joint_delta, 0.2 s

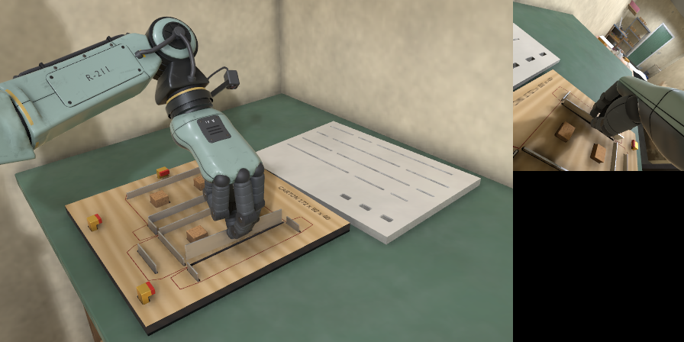R joints -4 5 91 -40 -106 95, 480 -106 53, -6 -4 -100, -17 -98 5, 0, tips 19 48 148, 30 64 150, 8 64 149, -13 52 67. Torso joints 764. Base. Camera 110 -535 447, 61 63 -48, 70 -72 -5

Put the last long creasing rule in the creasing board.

R503499493501508503500t501515495i498492497m500493496r500500500 B500500500
